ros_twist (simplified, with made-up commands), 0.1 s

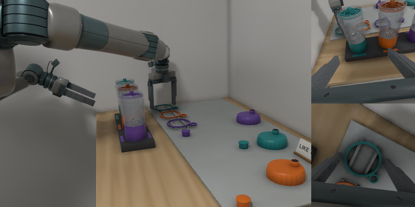R 803 -332 34, 3 4 -100, 76 -65 0, 116. L 528 -104 131, 43 -75 -50, -87 -50 0, 128. Base. Camera -540 -792 427, 90 34 -26, 33 -94 -7

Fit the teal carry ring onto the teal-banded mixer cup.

right_twist: {linear: {x: -0.001, y: 0.003, z: -0.008}, angular: {x: 0.00, y: 0.00, z: 0.00}}
right_gripper: {position: 0.116}
left_twist: {linear: {x: 0.000, y: 0.000, z: 0.000}, angular: {x: 0.00, y: 0.00, z: 0.00}}
left_gripper: {position: 0.128}
cmd_vel: {linear: {x: 0.000, y: 0.000}, angular: {z: 0.00}}
